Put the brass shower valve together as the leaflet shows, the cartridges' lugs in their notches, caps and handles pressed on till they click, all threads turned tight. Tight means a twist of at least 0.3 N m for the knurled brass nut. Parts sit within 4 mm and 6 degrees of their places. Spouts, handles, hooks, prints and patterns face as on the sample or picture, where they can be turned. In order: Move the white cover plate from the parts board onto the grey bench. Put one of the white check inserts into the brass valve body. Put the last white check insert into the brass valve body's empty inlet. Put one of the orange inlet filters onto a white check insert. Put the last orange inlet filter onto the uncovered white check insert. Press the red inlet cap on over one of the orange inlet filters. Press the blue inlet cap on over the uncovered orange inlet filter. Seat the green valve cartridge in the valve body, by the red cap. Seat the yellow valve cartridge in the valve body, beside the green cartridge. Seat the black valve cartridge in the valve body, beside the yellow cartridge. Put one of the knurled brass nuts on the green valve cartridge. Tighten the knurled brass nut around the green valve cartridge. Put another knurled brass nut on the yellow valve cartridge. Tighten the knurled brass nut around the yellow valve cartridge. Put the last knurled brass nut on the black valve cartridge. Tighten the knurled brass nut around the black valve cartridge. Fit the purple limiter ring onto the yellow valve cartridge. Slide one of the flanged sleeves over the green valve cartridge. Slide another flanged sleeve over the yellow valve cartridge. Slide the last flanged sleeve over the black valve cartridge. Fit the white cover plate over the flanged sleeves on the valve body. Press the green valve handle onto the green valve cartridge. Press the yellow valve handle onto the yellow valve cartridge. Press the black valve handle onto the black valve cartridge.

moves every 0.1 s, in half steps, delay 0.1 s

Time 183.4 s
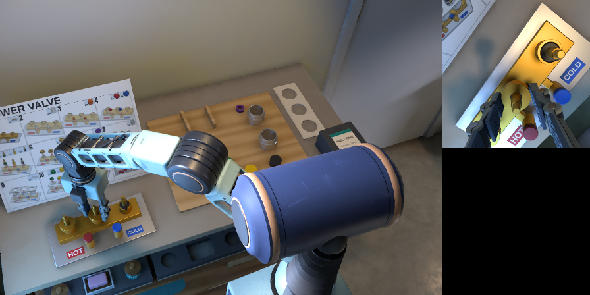C552 R428783403500600500594500465042e498674367

R503500501501610502500
R503500501501608502500
R503500501503610501500
R503500501502604499510
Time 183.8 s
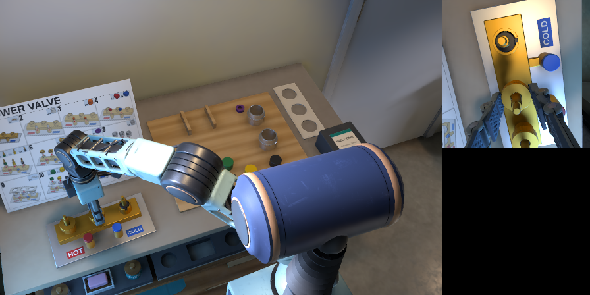C552 R428784403500600500539500408042e496676362

R503500501502564499500
R503500501503522501500
hold
R500500500500492500500
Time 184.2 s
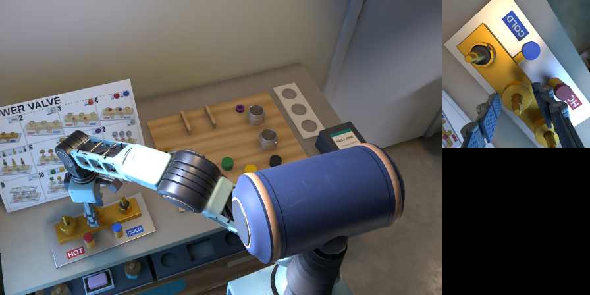C552 R428784403500600500500500400052e494677358

R500500500499454498500
R500500500500412500500
R500500500500390500500
R500500500500388500500
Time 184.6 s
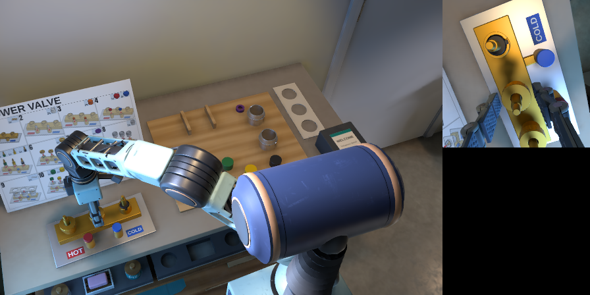C552 R428784403500600500543500410052e495676360

R498500501500388500500
R500500500500388500500
R500500500500390500500
R502500499499388498500
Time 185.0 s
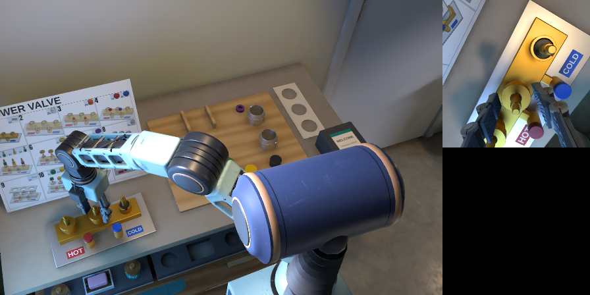C552 R428784403500600501596500471052e498674367

R500500500499388498500
R500500500500390500500
R500500500500390500500
R500500500500398500500
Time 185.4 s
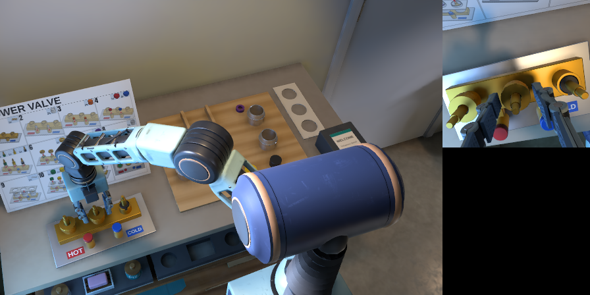C552 R428784403500600501585500552052e500674373

R500500500500436500500
R500500500500478500500
hold
R500500500500500500480
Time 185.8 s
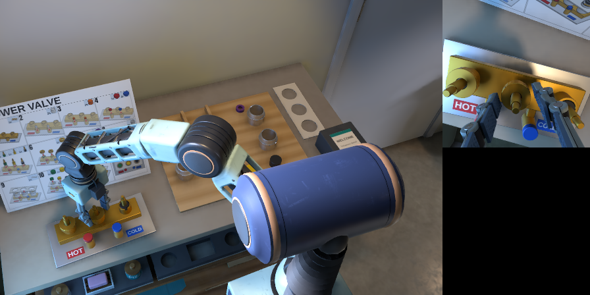C552 R428784403500600501559499581052e502674376

hold
hold
hold
hold
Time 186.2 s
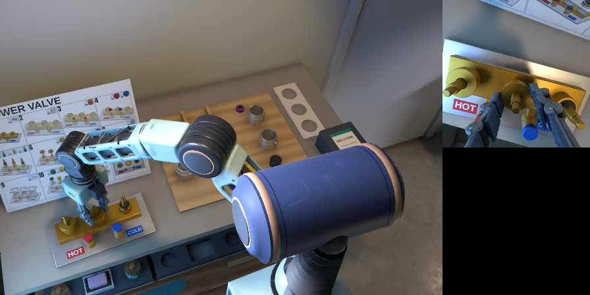C552 R428784403500600501558499581043e502674376

hold
hold
hold
R500500500500538500500
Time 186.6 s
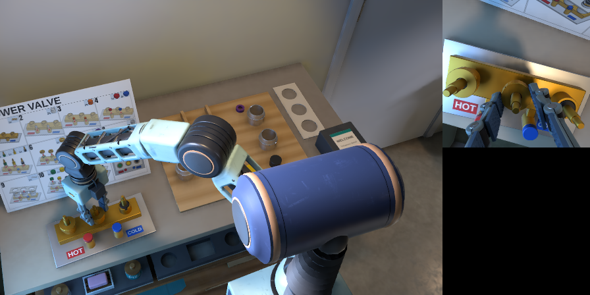C552 R428784403500600501558499581042e502674376

R500500500500574500500
R501500502500586500500
R501500502500588500500
R501500502500588500500
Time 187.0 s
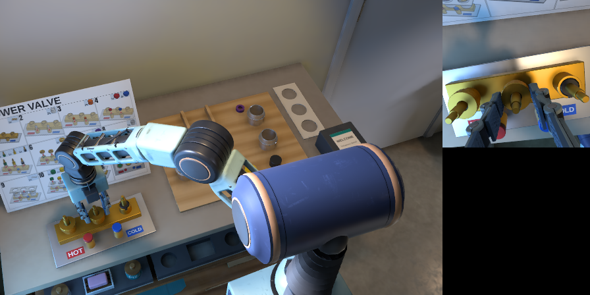C552 R428784403500600501591500542042e501674373

R501500502500586500500
R501500502500572500500
R503500501500558500500
R503500501501548502500
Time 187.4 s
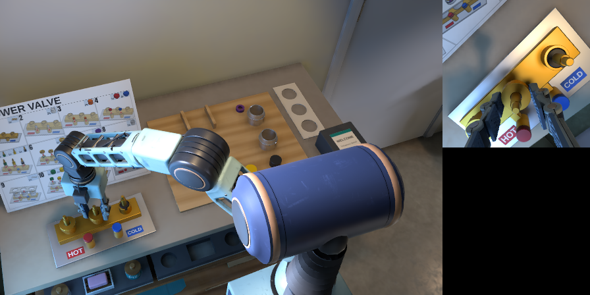C552 R428784403501600500599500485042e499674369

R503500501501546502500
R503500501501546502500
R503500503501546502500e494500481
R500500500500488500500e501500502
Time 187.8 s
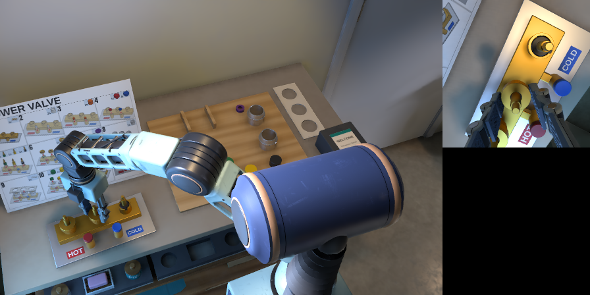C552 R428784403500600500589500454042e498675367

hold
hold
hold
hold
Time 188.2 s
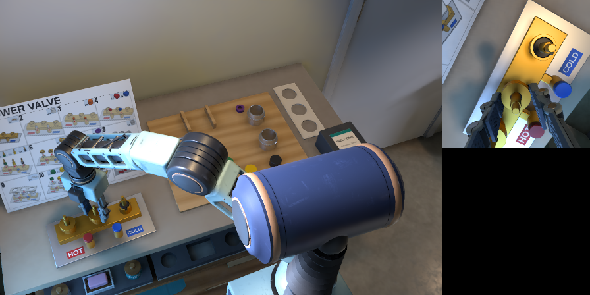C552 R428784403500600500592500461042e498675367

R500500500500504500500
R500500500500510500500
R500500500500514500500
R500500500500514500500
R500500500500510500500
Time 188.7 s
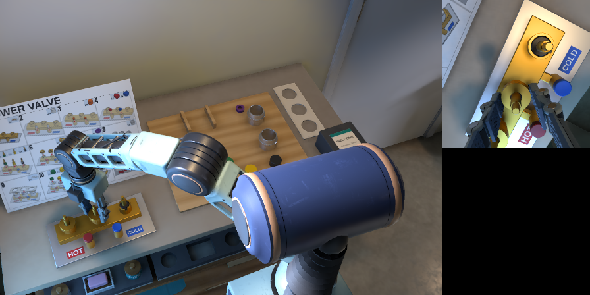C552 R428784403500600500590500456042e498675366

hold
hold
R500500500500504500512
hold
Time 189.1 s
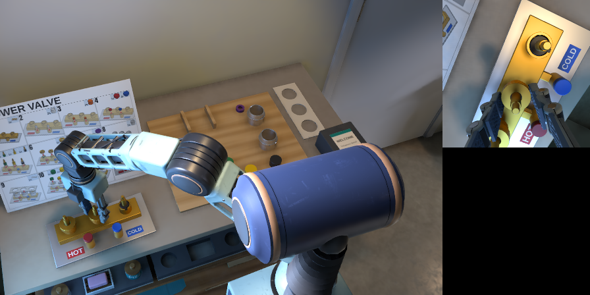C552 R428784403500600500589500454042e497675366

hold
hold
R500490500500498500505
R501474502500492500500
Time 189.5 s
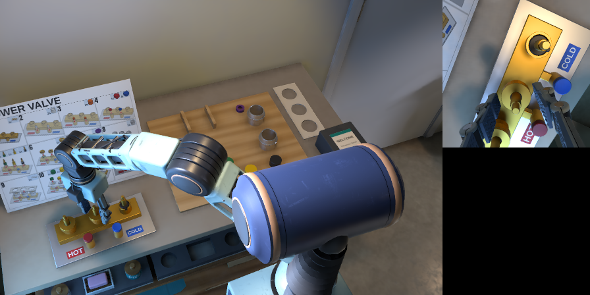C552 R428783403500600500588500453056e497675366

R504458505500482500500
R507448508500470500500
R510446515500462500500
R516452524499462498500
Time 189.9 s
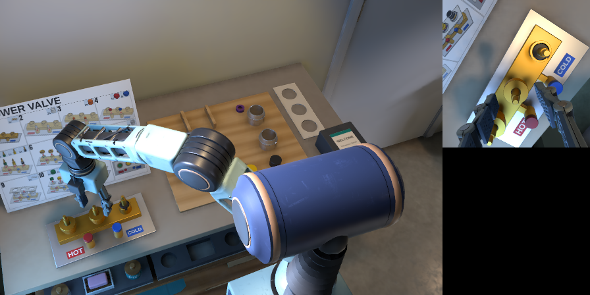C552 R429774404500600500595500469059e501672367

R522460534499462498500
R527470539500462500500
R531480546500464500500
R537486554500462500500
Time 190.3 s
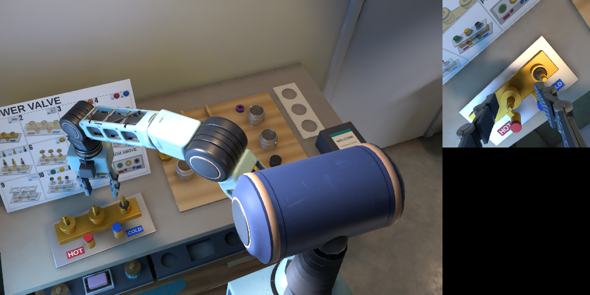C552 R434766412500600500600500497059e506668370

R542492561500462500500
R545498562500462500500
R542502561500462500500
R542504561500462500500
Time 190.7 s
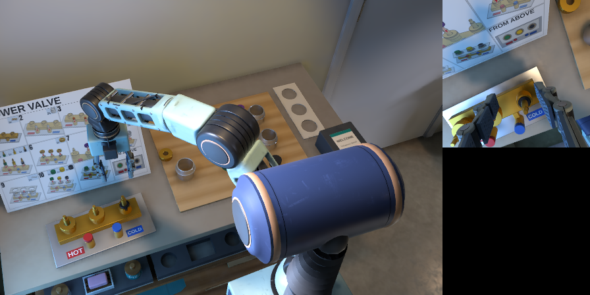C552 R443765425500600500597500526059e511666376

R544506560499462498500
R540508557499462498500
R537510554500462500500
R536512552500464500500
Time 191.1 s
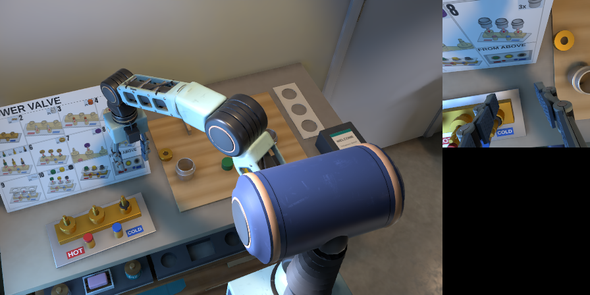C552 R452766438500600500585500553059e515667384

R539516553500464500500
R538518556500462500500
R537520554500462500500
R537520554500462500500
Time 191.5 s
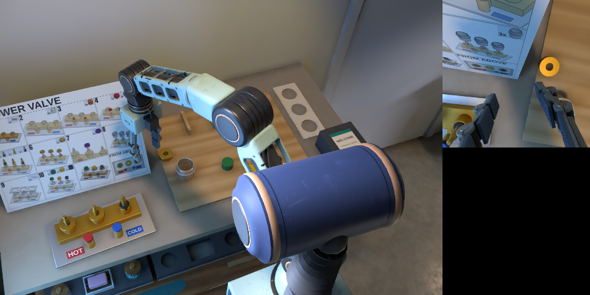C552 R461770449500600500567500574059e518668391

R536522550500462500500
R535526548503462501500
R527532539503462501500
R522542528500462500500
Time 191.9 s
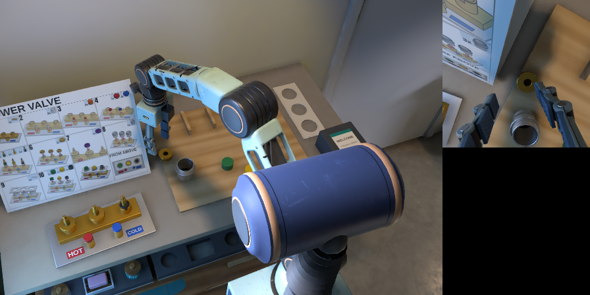C552 R468775460500600500543500590059e522671398

R512544519500466500500
R506542509500472500500
R503528503500482500500
R502514499500492500500
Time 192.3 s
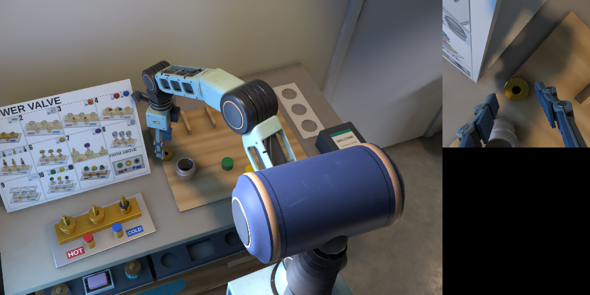C552 R471784463500600499521501598059e523675404

hold
hold
hold
R500510500
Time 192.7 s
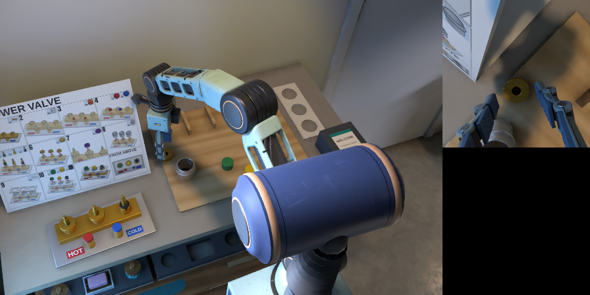C552 R471785463500600500519500598059e523676404

R502522499502502499500
R504530498
R502530499
R500524500
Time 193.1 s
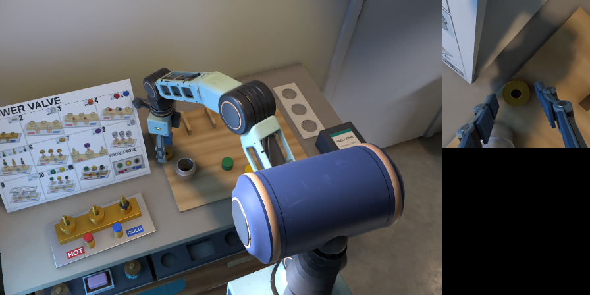C552 R471789463500600500520500598059e522677405

R500516500
R500506500
hold
hold
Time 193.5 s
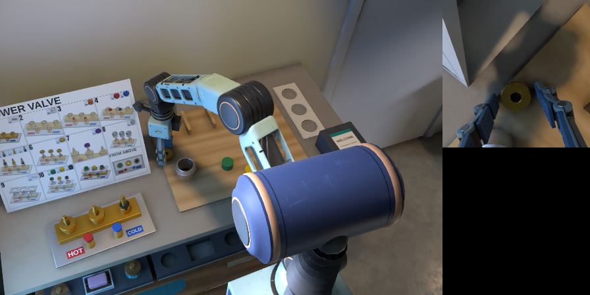C552 R471792463500600500520500598059e521678406

R499500498500500500472
hold
hold
hold
hold
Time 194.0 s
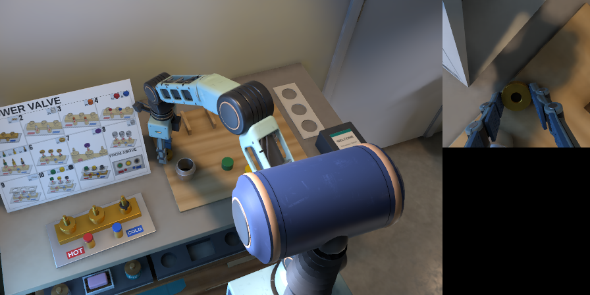C552 R471792463500600500520500598043e521678406

hold
hold
hold
hold
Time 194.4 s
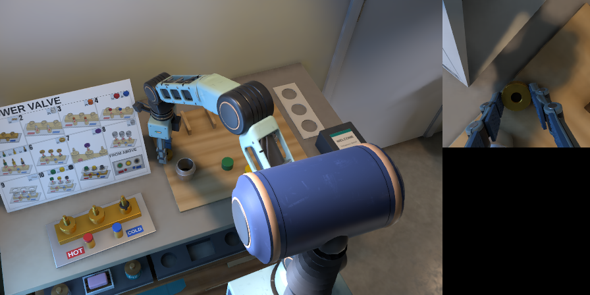C552 R471792463500600500520500598043e521678406

hold
R500484500500496500500
R500466500500492500500
R498442494500482500500
R492426486500470500500
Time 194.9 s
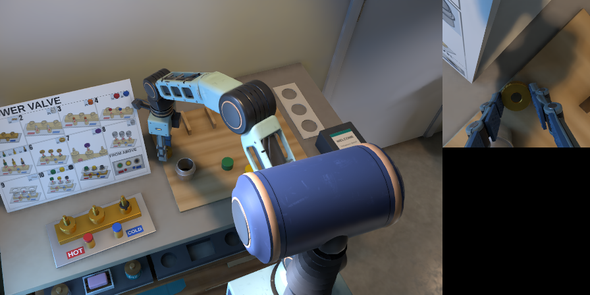C552 R471788463500600501515499599043e522677405

R486422471500464500500
R480430456500464500500
R471444440499464498500
R465456430499464498500
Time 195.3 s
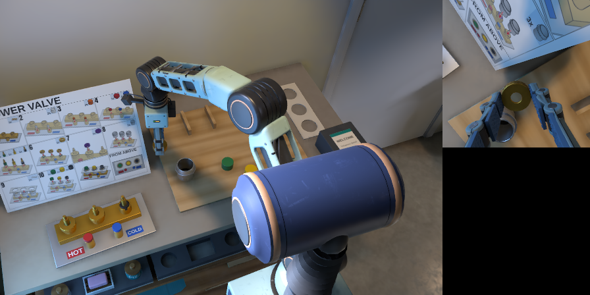C552 R468772455500600501489499599043e526670399

R459466421500464500500
R462474416498464501500
R464482422498464501500
R467490429499466498500
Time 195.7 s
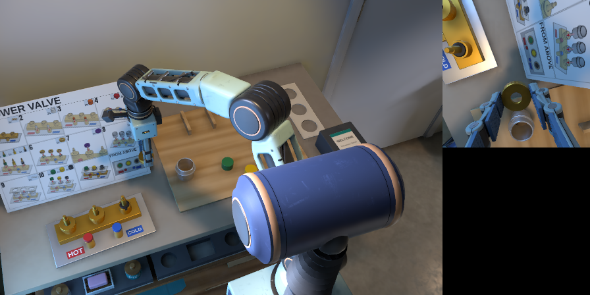C552 R459765438500600501463499593043e526664391

R468496431499464498500
R467498434500464500500
R466500432498464501500
R469506435498464501500
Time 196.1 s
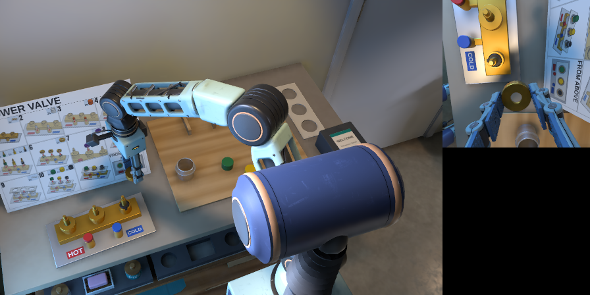C552 R452764424500600501439499579043e525662387

R472516442498464501500
R479526453500466500500
R488532475500472500500
R495532489499480503500
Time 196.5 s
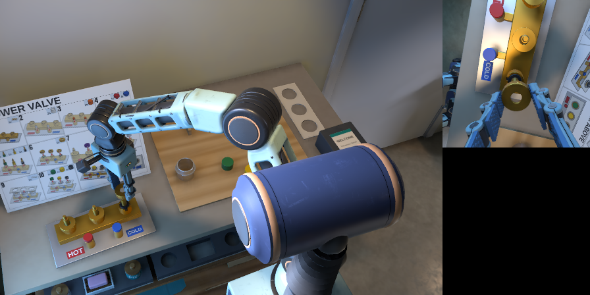C552 R447768412500600501420500561043e522663385

R499520498499490503500
R500506500500496500500
hold
hold
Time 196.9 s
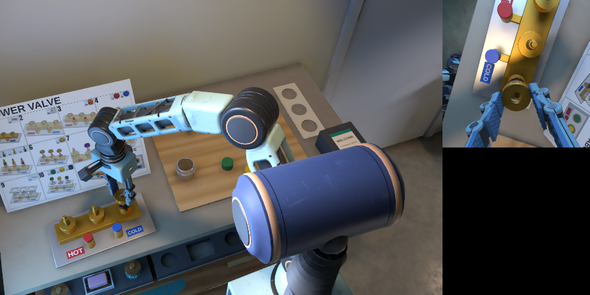C552 R446772411500600500416500554043e521664386

hold
R503500501
R503502501
R500506500
R500510500
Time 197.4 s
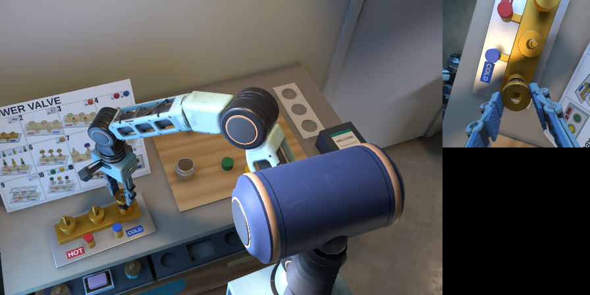C552 R446772412500600500416500554043e521664386

R500512500
R500510500
R500510500
R500510500
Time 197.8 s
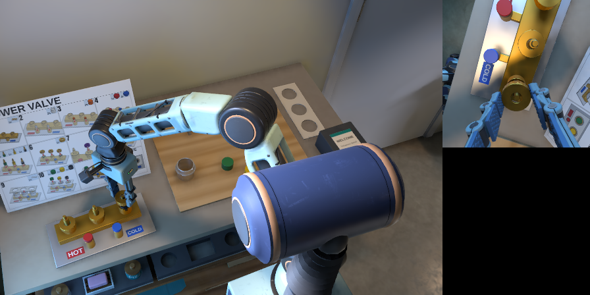C552 R446775412500600500416500554043e521665387

R500512500
R500512500
R500510500
R500510500
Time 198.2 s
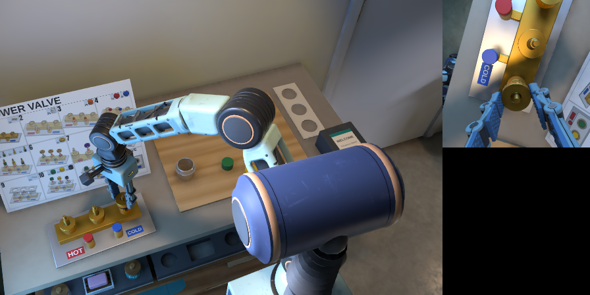C552 R446777412500600500416500554043e520666387

R502510499
R502510499
R500508500
R500508500
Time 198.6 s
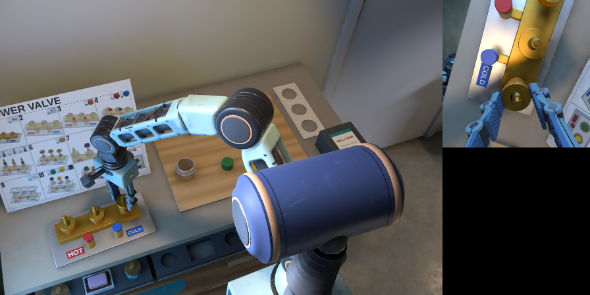C552 R446779412500600500416499554043e519666388

R500508500
R500508500
R500506500
R500506500
